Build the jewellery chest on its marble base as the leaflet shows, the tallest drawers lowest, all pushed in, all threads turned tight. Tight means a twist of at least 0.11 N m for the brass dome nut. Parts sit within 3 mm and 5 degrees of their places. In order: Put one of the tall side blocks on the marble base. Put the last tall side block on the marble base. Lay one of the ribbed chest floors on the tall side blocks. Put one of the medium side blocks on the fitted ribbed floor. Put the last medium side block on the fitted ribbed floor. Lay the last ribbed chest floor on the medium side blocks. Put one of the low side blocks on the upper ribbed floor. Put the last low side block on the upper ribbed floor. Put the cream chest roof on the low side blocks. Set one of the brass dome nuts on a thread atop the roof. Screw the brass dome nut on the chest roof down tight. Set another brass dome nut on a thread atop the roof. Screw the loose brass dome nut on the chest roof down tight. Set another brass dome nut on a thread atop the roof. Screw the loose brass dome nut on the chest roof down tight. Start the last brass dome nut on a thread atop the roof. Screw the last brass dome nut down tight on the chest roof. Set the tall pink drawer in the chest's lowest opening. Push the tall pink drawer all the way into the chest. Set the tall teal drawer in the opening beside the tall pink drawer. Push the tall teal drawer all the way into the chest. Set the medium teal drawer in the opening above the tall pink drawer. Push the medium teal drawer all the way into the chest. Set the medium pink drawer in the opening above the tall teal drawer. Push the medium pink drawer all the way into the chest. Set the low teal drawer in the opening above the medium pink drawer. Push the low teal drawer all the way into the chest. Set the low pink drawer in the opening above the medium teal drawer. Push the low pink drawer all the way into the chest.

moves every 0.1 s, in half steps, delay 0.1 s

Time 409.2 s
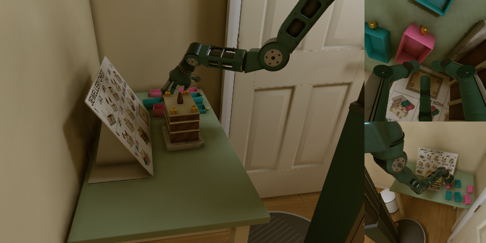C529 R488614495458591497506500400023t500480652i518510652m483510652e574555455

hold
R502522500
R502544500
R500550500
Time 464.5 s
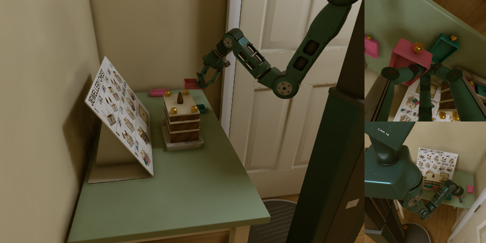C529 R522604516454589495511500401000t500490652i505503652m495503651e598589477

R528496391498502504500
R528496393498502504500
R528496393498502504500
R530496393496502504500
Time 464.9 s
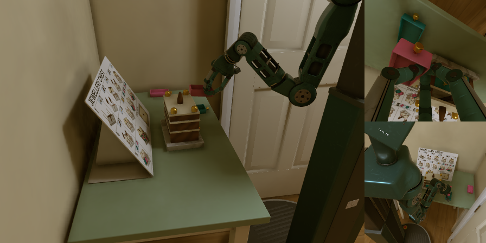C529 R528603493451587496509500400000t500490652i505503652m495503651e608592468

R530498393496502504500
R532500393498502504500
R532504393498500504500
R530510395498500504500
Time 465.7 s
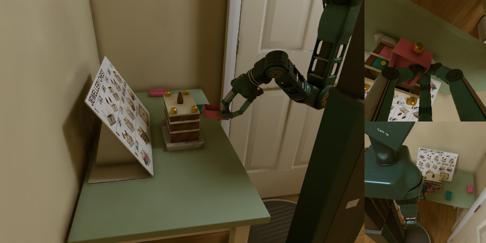C529 R538607451446584495506499400000t500490652i505503652m495503651e619593463

R488520490
hold
R500500500
hold
hold
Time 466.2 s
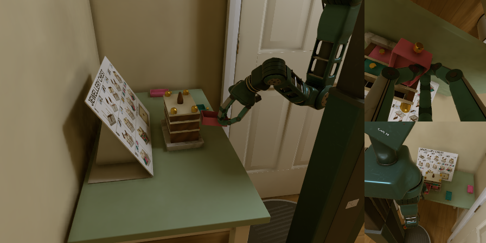C529 R536611449446584495506498400000t500490652i505503652m495503651e619593463

R494500500
R490500500
R488500498500502498500
R488500498
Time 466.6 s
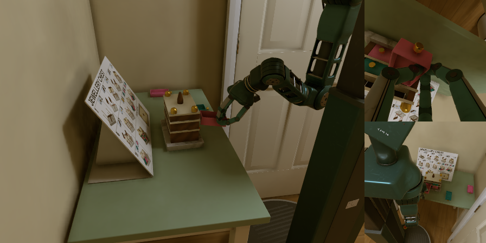C529 R535611449446584495506498400000t500490652i505503652m495503651e618593462

R488498498
R490500498502500500500
R494500498502500498500
R496500498502500496500
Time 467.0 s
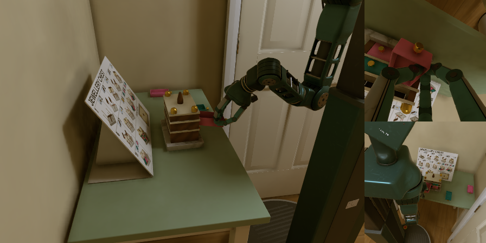C529 R532611448447585496506499400000t500490652i505503652m495503651e615593461

R494498496502500492500
R492494496502500488500
R490492496502500486500
R490490496502500486500
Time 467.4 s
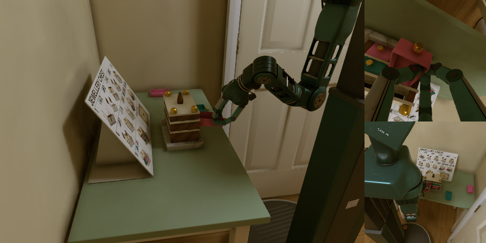C529 R531610447453588497506500400000t500490652i505503652m495503651e611593459

R490492496502498488500
R490496500500496494500
R490498504500492498500
R490498504500490500500
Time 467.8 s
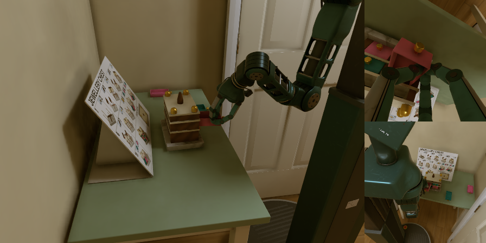C529 R529609447459591497507500400000t500490652i505503652m495503651e605591456

R490498504500492500500
R488500504500494500500
R488500502500494500500
R490500502500494502500
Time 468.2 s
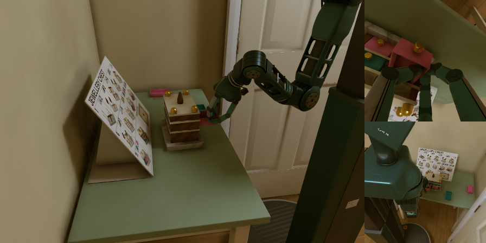C529 R527609448460591495513500401000t500490652i505503652m495503651e604591456

R490498504500494502500
R490498504500494500500
hold
hold
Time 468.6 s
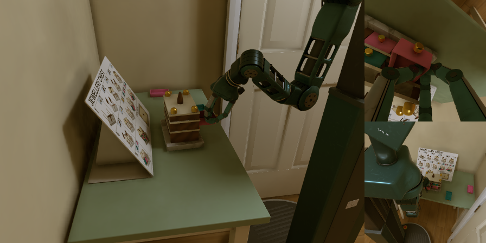C529 R525609448460591493517500402000t500490652i505503652m495503651e603591456

hold
Rt500530479i464479463m534480465
R500500500t500515491i480488485m519489486
Rt500499500i499500500m501500500
Ri501500500m499500500
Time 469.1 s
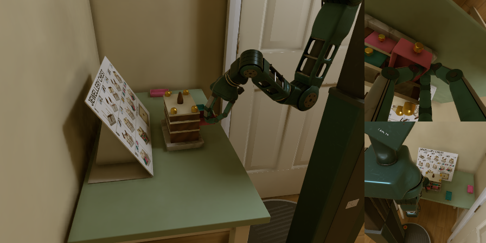C529 R524609448460591493517500402000t500489652i505503652m494503652e603591456

Rt500499500i501501500m499501500
Rt500499499i501501499m499501499
Rt500498499i502501499m498501499
Rt500494500i508504500m494504500
Rt500494500m494504500
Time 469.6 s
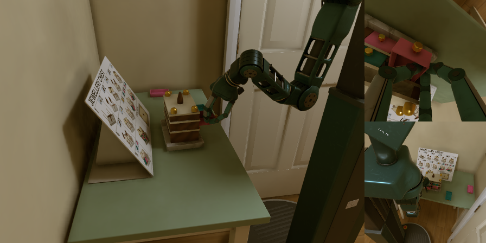C529 R524609448459591493517500402005t500486652i508504652m492505652e603591456

Rt500497501m495503501
Ri501500500m499501501
R506488502t500505500i496497500m503498501
R516468505t500505500
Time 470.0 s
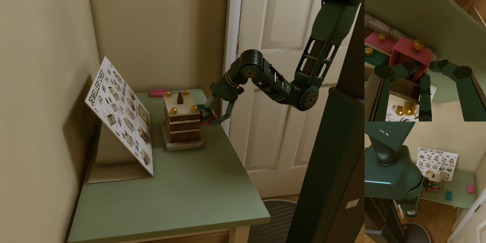C529 R524609448459591493517500402018t500481653i514508653m486508652e603591456

R533464517t500505500i496497500m505497500
R551476538500500502500t500505500i495497500m505497500
R560498552t500505500i495497500m505497500
R558514554t500505500i495497500m505497500
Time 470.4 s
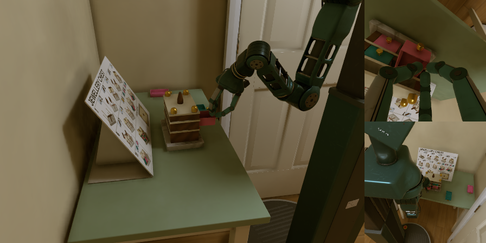C529 R531603452459591493517500402006t500487653i509505653m491505653e606592458

R539532537t500505500m504498499
R511546516t500505500
R486540502t500506497i491495495m509495495
R470518495t500505497i492495496m508495496
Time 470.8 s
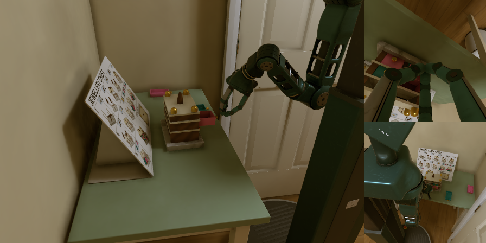C529 R539608460459591493518500402000t500491653i507504654m493504654e618593463

R462502491
R460500491
R456500493
R458500493i493496496m506496496
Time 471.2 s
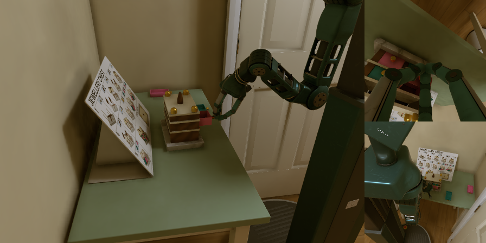C529 R532611459459591493518500402000t500492653i507504654m494503654e613593462

R462500493
R468498493
R476498495i494496496
R484498497
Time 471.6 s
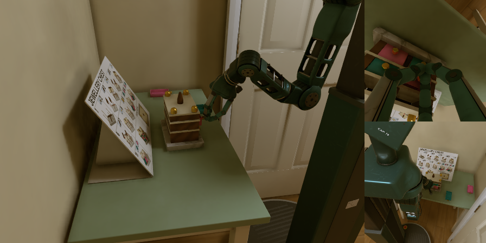C529 R524611457459591493517500402000t500492653i506504654m494504654e606592460

R488500500
R488500498t500504498m506497496
R492500498
hold
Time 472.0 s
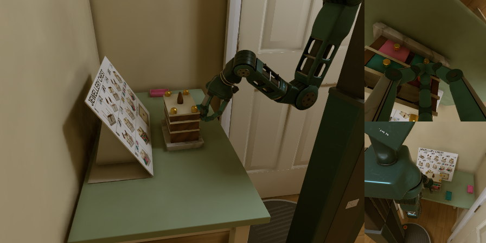C529 R521611457459591493517500402000t500492653i507504654m494504653e603591459

Ri494497496
hold
Rm505497497
R512496502
R530490507
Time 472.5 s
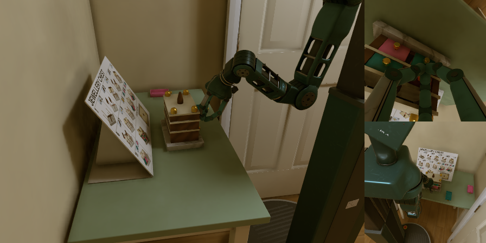C529 R521611457459591493517500402000t500492653i507504653m494504653e603591459

R529482521500500502500t500502498i497498497m503498497
R515472543500500504500t500495499i504502499m496502499
R498476566498500506500t500489500i511506500m489506500
R489494584498502506500t500488500i512507500m488507500
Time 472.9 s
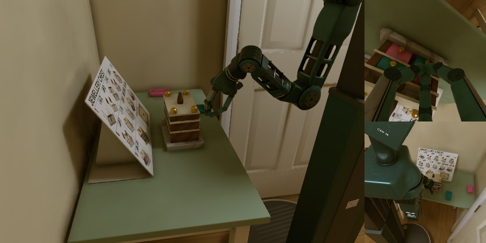C529 R525607461457590493517500402001t500491652i508504652m493504652e607592461

R487510592500502508500
R489516594500502510500t500497500i504502500
R491518594500504512500m499501500
R493520594500504512500
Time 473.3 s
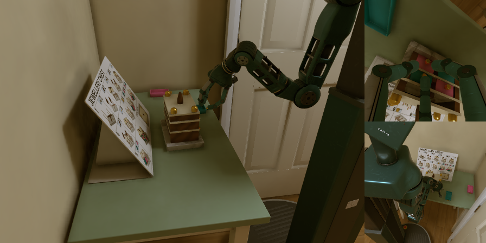C529 R523608480452587492517500401026t500479652i519511652m481511652e609593465

R495526586500504510500
R497534574500502508500
R498536552500502506500
R501532528i499499500m501499500
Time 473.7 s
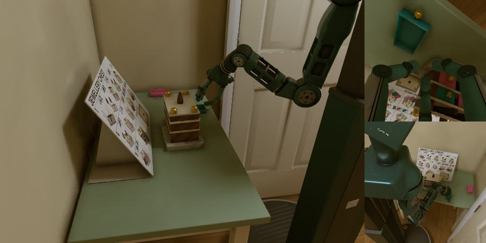C529 R521613498446584492515500401026t500479652i519511652m481511652e612593467

R502522510
hold
hold
R498504500
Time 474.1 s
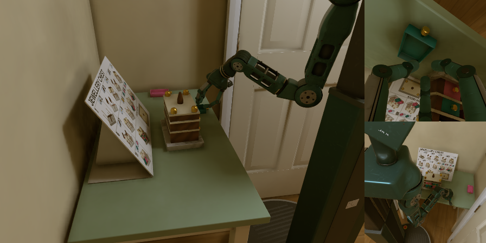C529 R522618502445583492514500401024t500479652i518510652m482510652e614593467

R500522500
R500542498
R500546498
R500540500
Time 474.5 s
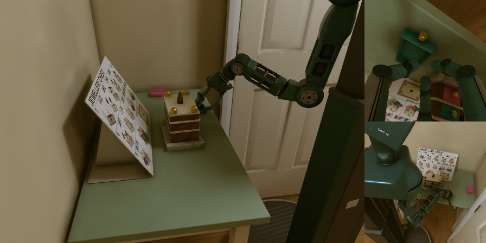C529 R521623502445583492514500401024t500479652i517510652m482510652e615593466

R502524500
hold
hold
Rt500502500i501501502m502499500
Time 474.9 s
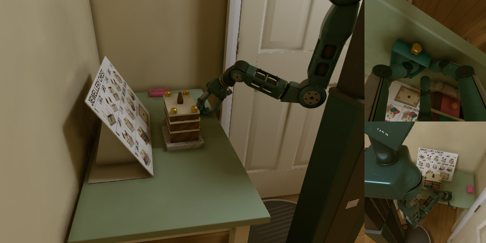C529 R522628502445583492514500401022t500479652i514508651m482510652e616593466

Rt500504500i499499502m504498500
Rt500504500
Rt500504500i498499501m504498500
Rt500504500i497498501m504498500
Rt500504500m504498500
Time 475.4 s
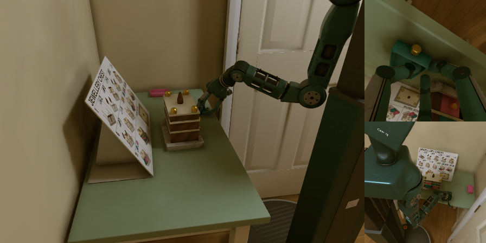C529 R522628502445583492514500401014t500484652i511507652m486508652e617593466

Rt500505500i497498500m504498500
Rt500505500i496497500m504498500
Rt500499500i495497500m504498500
Rt500499500m504497500
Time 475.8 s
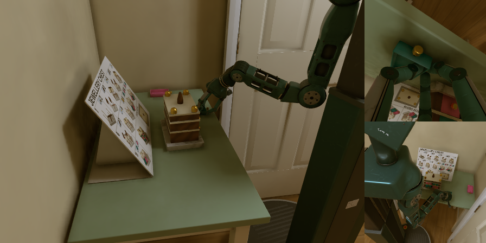C529 R522628502445583492514500401006t500488653i509505653m490506653e617593466

Rt500508496i491495494m508496495
Rt500521489i477487481m522487483
Rt500532479i466480465m533481467
Rt500533476i464479462m535480464
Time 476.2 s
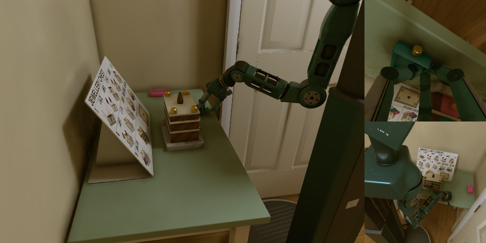C529 R522628502445583492514500401000t500489652i506503652m494504651e617593466

R498498500t500528481i469482470m530483472
R498484500t500523486i473485477m525486479
R500470500
R500466500t500524485
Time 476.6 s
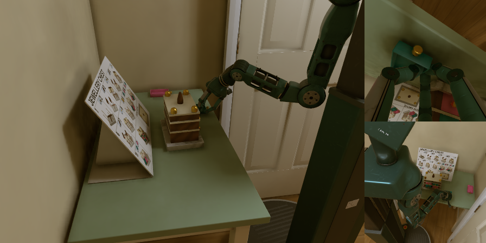C529 R521626502445583492514500401000t500490652i505503651m494503651e616593466

R500472500
R500482500
hold
hold
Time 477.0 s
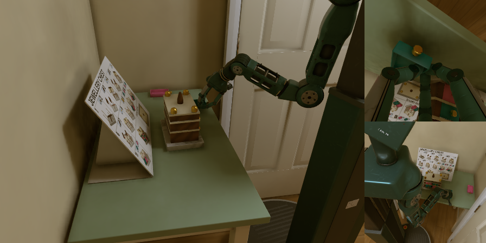C529 R521621502445583492514500401000t500490652i505503651m494503651e615593466

hold
R500476500
R500448500
R500422496500500502500
R502406490
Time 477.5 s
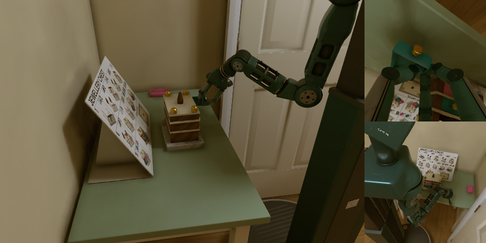C529 R521616502445583492514500401000t500490652i505503651m494503651e613593467

R503398480500502504500t500525483i472484474m527484476
R505400470500502504500t500528481i469482470m530483472
R512410452498502506500t500531478i466480465m533481467
R516428433498502508500t500532477i465480463m534480465
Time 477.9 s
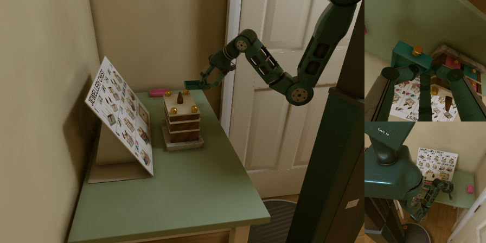C529 R522595498442581493513501401000t500490652i505503651m495503651e605592469

R523462413498504508500
R527496401498504508500
R531522401498504510500
R533536403498504510500
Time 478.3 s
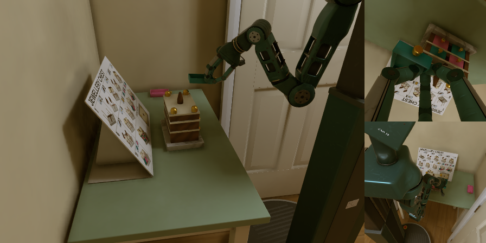C529 R527586481437578494510500400000t500490652i505503651m495503650e606592465

R535540407498504508500
R535542409498502508500t500527482i469482471m529483473
R531546417498502506500i470483472m528484474
R523548427498502504500t500529480i467481468m531482470
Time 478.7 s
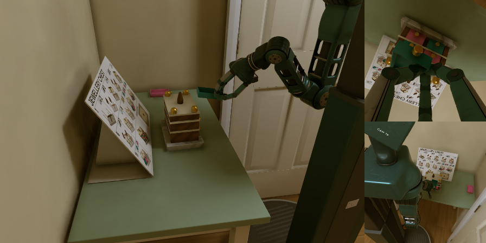C529 R533593463433574496507500400000t500490652i505503651m495503650e622593464

R508542450t500532477i465480463m534480465
R495534472500500502500
R494520490t500527482i469482471m529483473
R498508498t500523486i473485477m525486479
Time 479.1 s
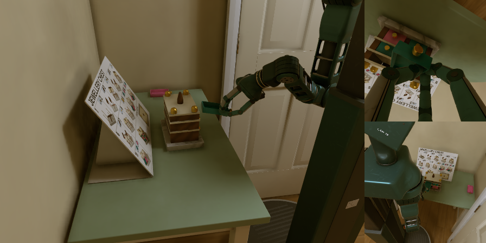C529 R536603449430571496505500400000t500490652i505503651m495503650e625593467

hold
Rt500524485
hold
R494500498
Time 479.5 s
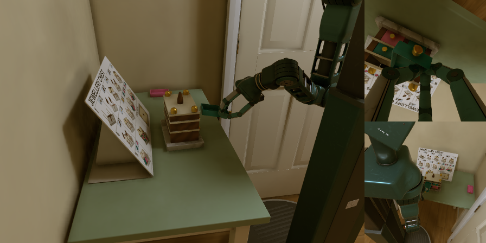C529 R536604449430571496505500400000t500490652i505503651m495503651e625593467

R490500498500498498500
R488498498
R488498498
R488500498
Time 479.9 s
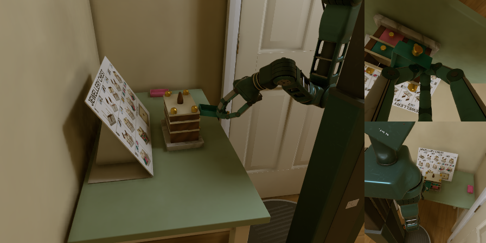C529 R534604449431572496506500400000t500490652i505503651m495503651e624593466

R490500498
R494502498500500498500
R496500496500500494500
R496494496502500488500
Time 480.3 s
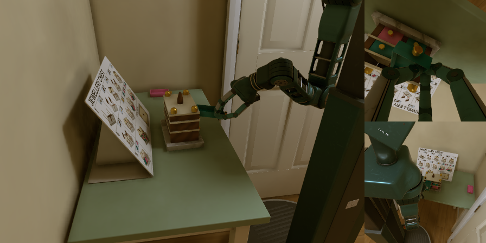C529 R532604448432573496506500400000t500490652i505503651m495503651e622593465

R494490496503500484500
R492488496503500484500
R492490496502500486500
R492492498502500486500
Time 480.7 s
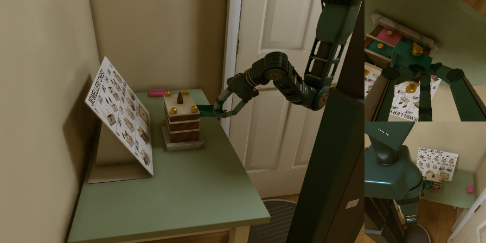C529 R531602447440580497506501400000t500490652i505503651m495503651e615593460

R492494500502498490500
R490496502502494496500
R488498502500492500500
R488500504500490500500
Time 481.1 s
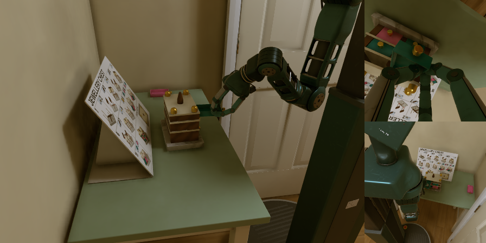C529 R529601447444583497509502400000t500490652i505503651m495503651e610592458

R490500504500492500500t500525483i472484474m527485476
R490500502500494500500t500524484i472484475m526485477
R488498502500494502500t500524485i473485476m525486478
R488500504500494500500
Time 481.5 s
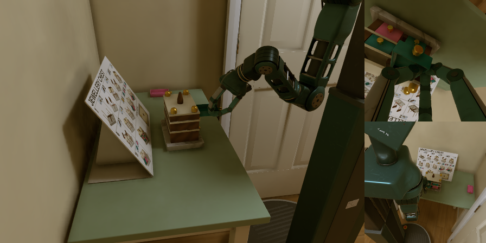C529 R527601448445583493514502401000t500490652i505503651m495503651e609592458

R488500504500494500500
R492500502500494500500
hold
hold
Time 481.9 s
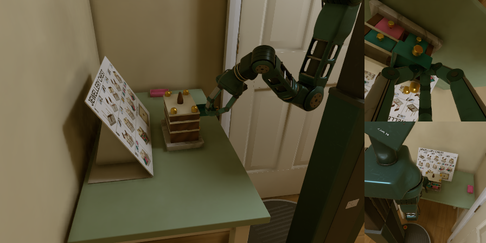C529 R524601448445583491519501402000t500490652i505503651m495503651e608592458

hold
Rt500513494i485491490m514492491
Rt500501500i499500500m501500500
Rt500499500i501500500m499500500
Rt500499499i501501499m499501499
